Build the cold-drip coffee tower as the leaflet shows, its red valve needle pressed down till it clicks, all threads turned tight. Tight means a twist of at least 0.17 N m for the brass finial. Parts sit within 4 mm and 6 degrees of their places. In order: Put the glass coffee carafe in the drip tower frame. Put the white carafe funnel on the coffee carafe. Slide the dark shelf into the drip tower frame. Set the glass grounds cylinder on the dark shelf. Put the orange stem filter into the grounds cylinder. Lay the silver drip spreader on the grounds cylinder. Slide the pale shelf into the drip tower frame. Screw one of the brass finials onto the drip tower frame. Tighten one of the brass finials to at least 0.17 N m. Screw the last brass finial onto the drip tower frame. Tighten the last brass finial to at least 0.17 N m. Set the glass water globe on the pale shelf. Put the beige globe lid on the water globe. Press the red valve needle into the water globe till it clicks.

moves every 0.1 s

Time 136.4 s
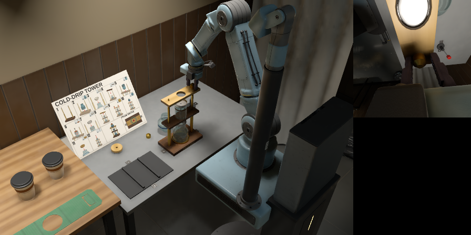C539 R521748605500600500428500569035e549637558

hold
hold
R500500500500500500465
hold
hold
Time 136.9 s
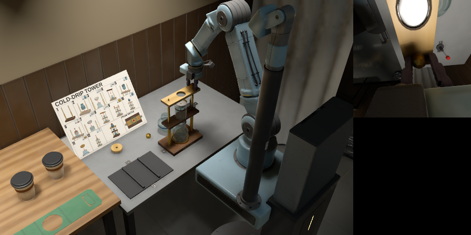C539 R520748606500600500427500568028e549637558

hold
hold
hold
R499500499500510500500
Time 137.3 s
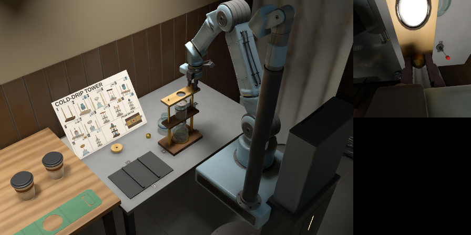C539 R520748606500600500427500568024e549637558

R498500498500529500500
R496500498500544500500
R496500498500549500500
R495500498499550500500
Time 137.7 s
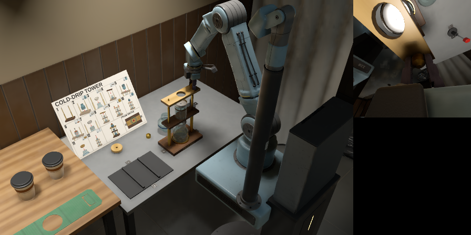C539 R519748605499600500476500597024e544638555

R495500499499549500500e482503491
R495500500499550500500
R496500501499550500500
R496500501499549500500
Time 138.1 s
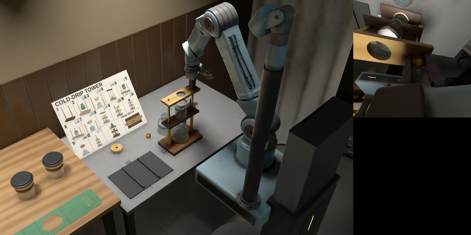C539 R516748606499600500548500588024e537639552

R497500502499550500500
R497500502499543500500
R498500501499530500500
R499500500499520500500
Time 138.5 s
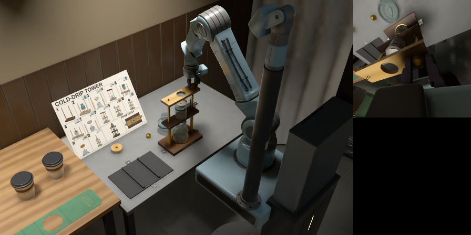C539 R515748607499600500590501543024e531641549

R499500499499517500500
R499500499499516500500
R499500499499516500500e491504496
R499500499499516500500
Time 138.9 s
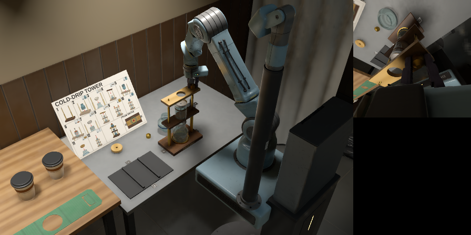C539 R515748608499600500598501519024e528642548

R499500499499516500500
R499500499499517500500
R499500499499517500500
R499500499499516500500
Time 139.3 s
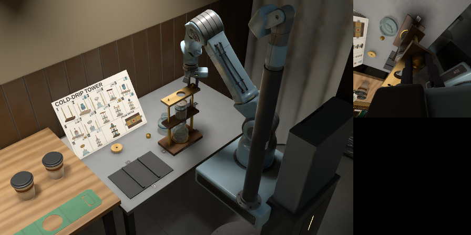C539 R515748609499600500600501494024e525644547

R499500499499516500500
R499500500499522500500
R500500501499536500500
R501500502499545500500
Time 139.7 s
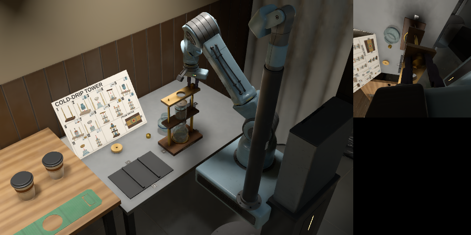C539 R516748609499600500594501465024e520646546

R501500502499548500500e478513492
R501500501499544500500
R500500500500530500500
R500500499500521501500
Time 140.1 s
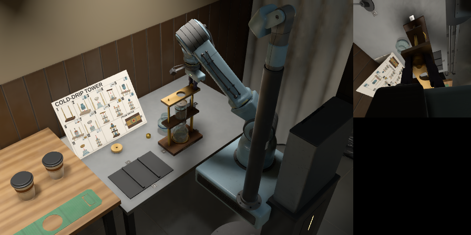C539 R517748611500600500553500415024e513651544

R499500499500517501500
R499500499499516501500
R499500499499516500500
R500500499500523500500
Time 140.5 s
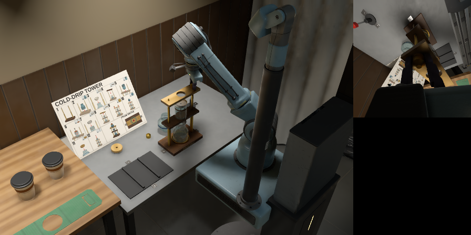C539 R518748611500600500526500403024e510654543

R501500499500536500500e483515494
R502500498500539501500
R500500498500530501500
R499500498499520501500
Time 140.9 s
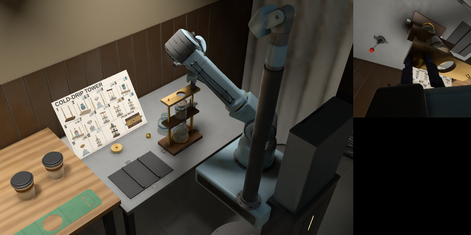C539 R519748611500600500480500402024e504659541

R499500498499516500500
R499500498500516500500
R499500498500517501500
R500500498500523501500e488513497
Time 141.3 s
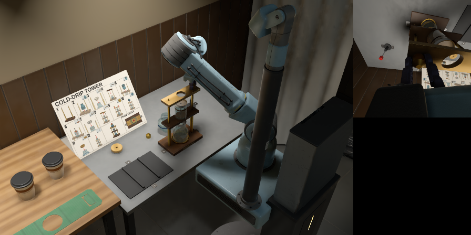C539 R520748611500600500456500410024e501662540

R500500497499536500500
R500500496499540500500
R500500497500531501500
R499500497500524501500
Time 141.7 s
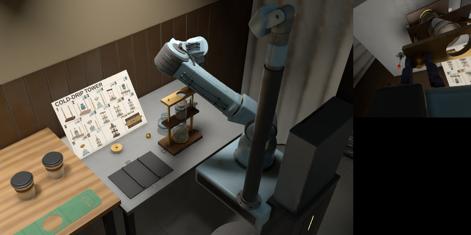C539 R521748609500600500416500446024e494670538

R499500498500521500500
R499500498500519500500
R498500498500513500500
R498500499500509500500
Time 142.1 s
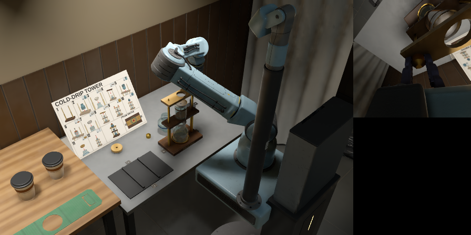C539 R521748609500600500404500470024e491674537

R498500499500507501500
R498500499500507501500
R498500499500507500500
R498500499500507500500
